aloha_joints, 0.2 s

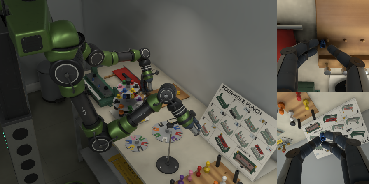R joints 19 10 123 -28 -96 -89, 568 -410 1072, 64 0 -77, 25 95 21, 1, tips 0 -10 145, 12 11 147, -12 3 145. L joints 7 40 40 40 -87 78, 679 219 832, 0 0 -100, -1 -100 0, 21, tips 0 19 145, 12 -18 147, -12 -21 146. Torso joints 675. Base. Camera -180 -1232 2038, 39 71 -58, 88 -47 2
[0.115, 0.696, 0.700, 0.692, -1.511, 1.363, 0.17, 0.000, 0.019, 0.145, 0.012, -0.018, 0.147, -0.012, -0.021, 0.146, 0.328, 0.172, 2.145, -0.491, -1.683, -1.548, 0.00, 0.000, -0.010, 0.145, 0.012, 0.011, 0.147, -0.012, 0.003, 0.145, 0.675, 0.000, 0.000, 0.000]

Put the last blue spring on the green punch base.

[0.115, 0.700, 0.690, 0.693, -1.505, 1.358, 0.10, 0.000, 0.014, 0.145, 0.012, -0.013, 0.147, -0.012, -0.017, 0.146, 0.328, 0.172, 2.145, -0.491, -1.683, -1.548, 0.00, 0.000, -0.006, 0.144, 0.012, 0.006, 0.145, -0.012, 0.003, 0.145, 0.675, 0.000, 0.000, -0.001]
